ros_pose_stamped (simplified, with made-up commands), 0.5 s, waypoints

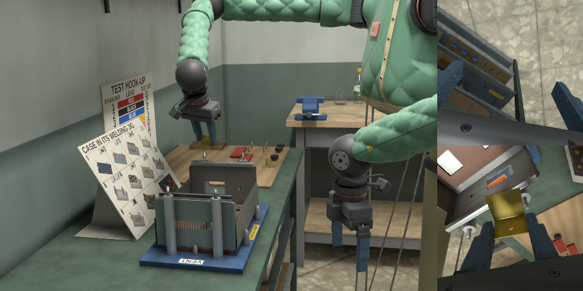R 667 -63 247, -20 -31 -93, 73 -68 7, 39. L 453 457 102, 0 0 -100, 0 100 0, 110. Base. Camera 871 1358 583, -16 -96 -24, -98 18 -4
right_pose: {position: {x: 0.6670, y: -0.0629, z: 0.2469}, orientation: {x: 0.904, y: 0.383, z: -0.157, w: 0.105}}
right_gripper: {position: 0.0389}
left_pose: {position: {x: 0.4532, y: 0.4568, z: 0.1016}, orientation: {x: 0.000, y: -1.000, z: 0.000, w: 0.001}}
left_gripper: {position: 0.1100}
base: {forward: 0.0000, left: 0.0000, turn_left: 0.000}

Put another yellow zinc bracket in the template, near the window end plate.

right_pose: {position: {x: 0.6904, y: -0.0357, z: 0.1826}, orientation: {x: 0.827, y: 0.529, z: -0.134, w: 0.134}}
right_gripper: {position: 0.0293}
left_pose: {position: {x: 0.4532, y: 0.4567, z: 0.1012}, orientation: {x: 0.000, y: -1.000, z: -0.001, w: 0.001}}
